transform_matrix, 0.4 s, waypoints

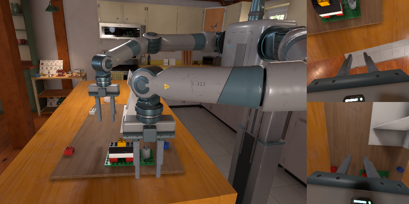R 753 2 1074, -1 0 -100, -98 20 1, 49. L 625 398 1079, 0 0 -100, -99 11 0, 46. Base. Camera 702 809 1430, -20 -93 -32, -98 20 3
right matrix: -0.195 -0.981 -0.011 0.753 -0.981 0.195 0.002 0.002 0.000 0.011 -1.000 1.074; gripper: 0.049
left matrix: -0.110 -0.994 0.001 0.625 -0.994 0.110 0.000 0.398 0.000 -0.001 -1.000 1.079; gripper: 0.046
base: 0.000 0.000 0.000

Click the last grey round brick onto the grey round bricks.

right matrix: -0.666 -0.746 -0.002 0.756 -0.746 0.666 0.001 -0.147 0.001 0.002 -1.000 1.072
left matrix: -0.109 -0.994 -0.001 0.625 -0.994 0.109 0.002 0.396 -0.002 0.001 -1.000 1.080
